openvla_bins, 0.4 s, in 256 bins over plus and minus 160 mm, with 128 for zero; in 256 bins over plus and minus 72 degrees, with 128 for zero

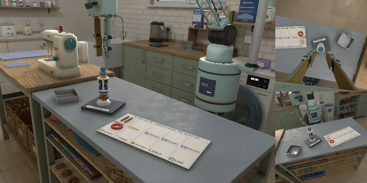R -162 -184 1099, -3 94 33, -70 -25 67, 46. Camera 477, 3 -94 -33

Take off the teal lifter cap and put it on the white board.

127 165 139 128 128 128 67
